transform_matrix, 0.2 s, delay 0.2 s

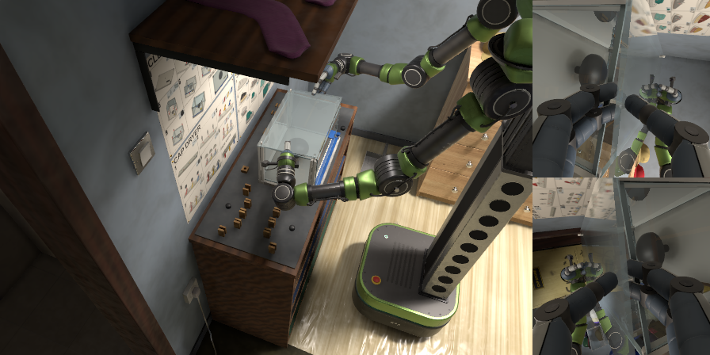R 631 -179 1039, 28 87 -41, -9 -40 -91, 4, tips 0 -12 145, 12 11 148, -12 8 146. L 631 179 1038, 27 -87 -41, 10 -40 91, 4, tips 0 12 145, 12 -11 147, -12 -7 146. Base. Camera 327 1165 2105, 24 -60 -76, -93 -36 0
right matrix: 0.955 -0.093 0.282 0.631 -0.295 -0.398 0.869 -0.179 0.032 -0.912 -0.408 1.039; gripper: 0.004; thumb: 0.000 -0.012 0.145; index: 0.012 0.011 0.148; middle: -0.012 0.008 0.146
left matrix: 0.958 0.097 0.271 0.631 0.286 -0.396 -0.872 0.179 0.023 0.913 -0.407 1.038; gripper: 0.004; thumb: 0.000 0.012 0.145; index: 0.012 -0.011 0.147; middle: -0.012 -0.007 0.146
base: 0.000 0.000 0.000

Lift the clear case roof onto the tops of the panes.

right matrix: 0.955 -0.092 0.281 0.631 -0.294 -0.401 0.868 -0.179 0.033 -0.912 -0.410 1.039; gripper: 0.019; thumb: 0.000 -0.018 0.145; index: 0.012 0.018 0.147; middle: -0.012 0.019 0.146
left matrix: 0.958 0.096 0.270 0.631 0.286 -0.399 -0.871 0.179 0.024 0.912 -0.410 1.038; gripper: 0.013; thumb: 0.000 0.016 0.145; index: 0.012 -0.014 0.147; middle: -0.012 -0.015 0.146
